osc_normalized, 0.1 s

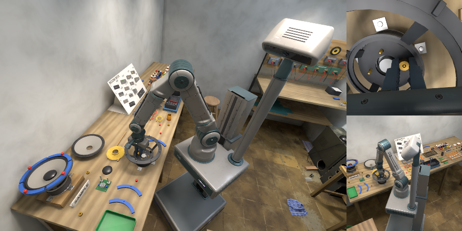R 364 -212 63, 0 0 -100, 53 -85 0, 14. Base. Camera 630 359 848, -52 -60 -62, -80 59 10

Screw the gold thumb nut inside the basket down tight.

[0.000, 0.000, 0.000, -0.001, -0.003, -0.306, 1.00, 0.000, 0.000, 0.000]
